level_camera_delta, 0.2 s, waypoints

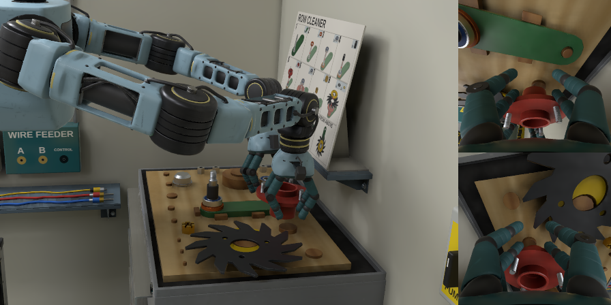R 142 462 1094, 0 100 4, -100 0 -8, 31, tips 19 -24 132, 19 24 131, -19 23 131, -19 -26 132. L 109 469 1242, 10 97 -21, 92 0 40, 50, tips 18 33 131, 19 -33 131, -19 -33 131, -19 37 132. Base. Camera 563, 1 30 95, 100 -4 0

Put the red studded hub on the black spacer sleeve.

R460455526502499500501t500500500i500500500m500500500r500504499 L461456514499501500501t500500500i500500500m500502500r500487498 B500500500
